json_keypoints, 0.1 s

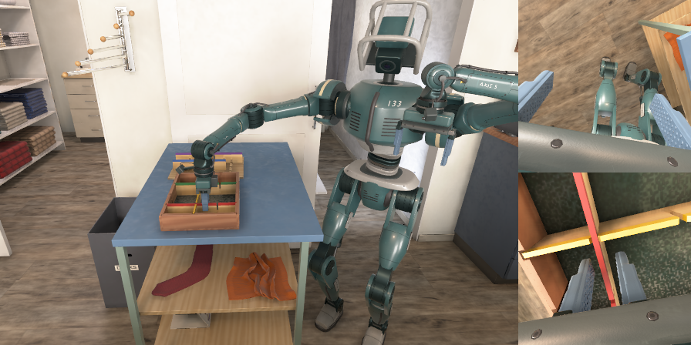R 588 -392 55, 1 0 -100, -75 -66 0, 26. L 357 216 324, 0 0 -100, 0 -100 0, 110. Base. Camera 1282 389 650, -72 -56 -41, -62 79 1
{"right": {"points": [587.0, -391.4, 174.5, 605.2, -376.8, 54.6, 570.4, -407.1, 54.5]}, "left": {"points": [356.6, 216.0, 444.3, 356.8, 150.9, 324.3, 356.3, 280.9, 324.2]}, "base": [0.0, 0.0, 0.000]}

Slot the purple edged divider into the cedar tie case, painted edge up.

{"right": {"points": [578.9, -399.0, 211.5, 597.2, -384.3, 91.6, 562.4, -414.6, 91.4]}, "left": {"points": [356.3, 216.0, 444.4, 356.5, 150.9, 324.4, 356.1, 280.9, 324.3]}}
